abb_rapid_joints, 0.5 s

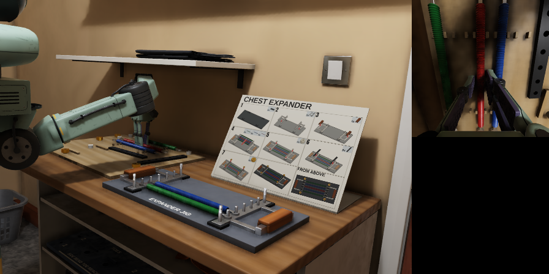R joints 20 110 -93 72 -71 94 145, 802 180 34, 0 0 -100, -100 5 0, 23. Torso joints 557. Base. Camera -177 -998 354, 75 64 -19, 66 -75 5
MoveAbsJ [20.0,109.8,-92.5,72.3,-70.5,93.8,145.5], vmax, fine, tool0;
g_MoveTo 23.3;
Set_torso [556.5];
Set_base [0.0,0.0,0.0];

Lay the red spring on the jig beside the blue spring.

MoveAbsJ [20.0,109.8,-92.5,72.4,-70.5,93.7,145.5], vmax, fine, tool0;
g_MoveTo 7.3;
